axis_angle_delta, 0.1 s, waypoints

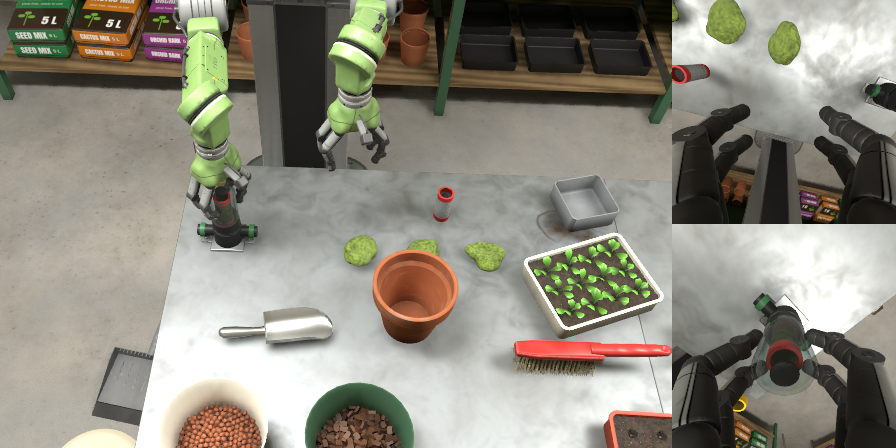R 596 -105 1009, 0 0 -100, 75 -66 0, 42, tips 19 -28 145, 18 30 146, -18 27 146, -18 -25 146. L 530 149 1090, 0 0 -100, 29 -96 0, 70, tips 18 44 147, 18 -43 147, -18 -43 147, -18 43 147. Base. Camera 1457 144 2110, -60 -1 -80, -5 100 2

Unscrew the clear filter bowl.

right position: -0.1 0.1 0.0; rotation: 0.09 0.38 -0.92 0.6; gripper: 4.3; thumb: 0.0 -0.2 0.0; index: 0.0 0.1 0.0; middle: 0.0 0.1 0.0; ring: 0.0 -0.1 0.0
left position: 0.0 0.0 0.0; rotation: -0.28 0.79 -0.54 0.4; gripper: 7.1; thumb: 0.0 0.0 0.0; index: 0.0 0.0 0.0; middle: 0.0 0.0 0.0; ring: 0.0 0.0 0.0
base: 0.0 0.0 0.0
